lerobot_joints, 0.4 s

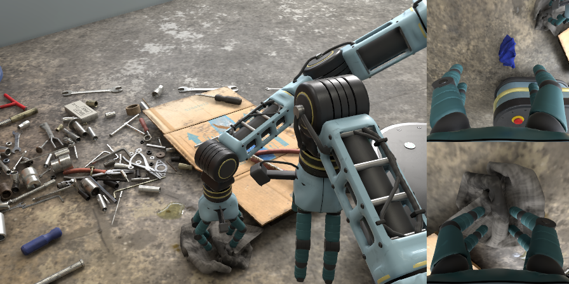R joints 55 3 -76 46 56 -75 30, 522 -38 28, -1 0 -100, 97 25 -1, 39, tips 19 -29 130, 19 26 130, -19 27 130, -19 -26 130. L joints 51 53 -42 131 81 -115 157, 360 200 305, 0 0 -100, 0 -100 0, 112, tips 19 66 131, 19 -66 131, -19 -66 131, -19 66 131. Torso joints 10. Camera 441 682 813, 10 -81 -58, -99 -11 -2
{"right_j1.pos": 55.0, "right_j2.pos": 2.5, "right_j3.pos": -75.7, "right_j4.pos": 46.2, "right_j5.pos": 56.3, "right_j6.pos": -74.7, "right_j7.pos": 29.6, "right_grip.pos": 35, "right_thumb_x.pos": 19.0, "right_thumb_y.pos": -28.5, "right_thumb_z.pos": 130.4, "right_index_x.pos": 18.6, "right_index_y.pos": 26.4, "right_index_z.pos": 130.3, "right_middle_x.pos": -18.6, "right_middle_y.pos": 26.5, "right_middle_z.pos": 130.1, "right_ring_x.pos": -18.6, "right_ring_y.pos": -26.5, "right_ring_z.pos": 130.2, "left_j1.pos": 50.9, "left_j2.pos": 52.9, "left_j3.pos": -42.5, "left_j4.pos": 131.1, "left_j5.pos": 81.4, "left_j6.pos": -115.2, "left_j7.pos": 156.7, "left_grip.pos": 100, "left_thumb_x.pos": 18.6, "left_thumb_y.pos": 66.1, "left_thumb_z.pos": 131.1, "left_index_x.pos": 18.6, "left_index_y.pos": -66.0, "left_index_z.pos": 131.1, "left_middle_x.pos": -18.6, "left_middle_y.pos": -66.0, "left_middle_z.pos": 131.1, "left_ring_x.pos": -18.6, "left_ring_y.pos": 66.1, "left_ring_z.pos": 131.0, "t1.pos": 10.5}

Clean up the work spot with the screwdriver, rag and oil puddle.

{"right_j1.pos": 54.2, "right_j2.pos": 0.7, "right_j3.pos": -75.8, "right_j4.pos": 42.2, "right_j5.pos": 55.8, "right_j6.pos": -72.3, "right_j7.pos": 28.1, "right_grip.pos": 39, "right_thumb_x.pos": 19.0, "right_thumb_y.pos": -29.7, "right_thumb_z.pos": 131.6, "right_index_x.pos": 18.6, "right_index_y.pos": 29.8, "right_index_z.pos": 131.7, "right_middle_x.pos": -18.6, "right_middle_y.pos": 29.8, "right_middle_z.pos": 131.2, "right_ring_x.pos": -18.6, "right_ring_y.pos": -29.8, "right_ring_z.pos": 131.3, "left_j1.pos": 50.8, "left_j2.pos": 52.9, "left_j3.pos": -42.5, "left_j4.pos": 131.0, "left_j5.pos": 81.4, "left_j6.pos": -115.2, "left_j7.pos": 156.6, "left_grip.pos": 100, "left_thumb_x.pos": 18.6, "left_thumb_y.pos": 66.1, "left_thumb_z.pos": 131.1, "left_index_x.pos": 18.6, "left_index_y.pos": -66.0, "left_index_z.pos": 131.1, "left_middle_x.pos": -18.6, "left_middle_y.pos": -66.0, "left_middle_z.pos": 131.1, "left_ring_x.pos": -18.6, "left_ring_y.pos": 66.1, "left_ring_z.pos": 131.0, "t1.pos": 10.5}
